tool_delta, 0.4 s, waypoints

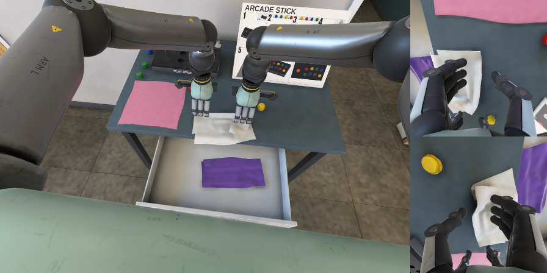R 146 615 460, -1 100 1, -14 1 -99, 45, tips 0 -32 145, 23 30 146, 0 31 146, -23 30 147. L -10 619 494, 0 100 0, 14 0 99, 45, tips 0 32 145, 23 -30 147, 0 -31 147, -23 -31 146. Base. Head 8 60. Camera 1476, 0 87 50, 100 0 0

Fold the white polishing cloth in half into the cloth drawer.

R505498476500500500501t500500500i500500500m500500500r500500500 L502501477500500500501t500500500i500499500m500500500r500500500 B500500500 E500499
